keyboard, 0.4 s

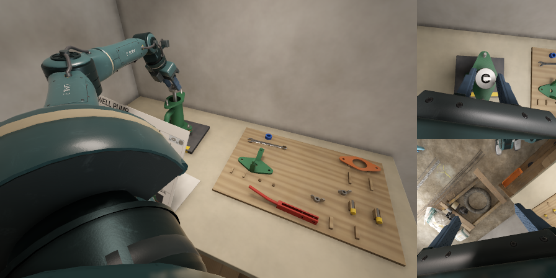R 489 189 -205, 0 100 0, -58 0 81, 110. L -141 364 765, 28 87 42, 84 -1 -54, 41. Base. Head 54 40. Camera 617, 0 64 76, 100 0 0

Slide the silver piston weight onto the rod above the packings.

L> f10 x6
